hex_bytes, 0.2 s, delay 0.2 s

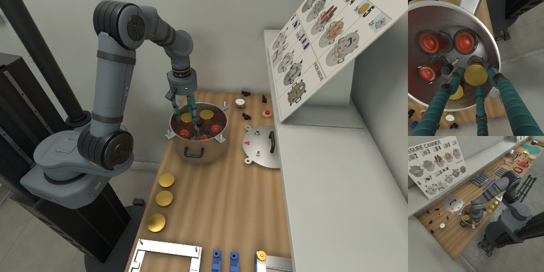R -91 599 699, 0 100 1, -96 1 -28, 58. Base. Camera 712, -3 72 70, 100 4 0

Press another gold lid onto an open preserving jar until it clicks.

8027FF7BB80281280278A800800800
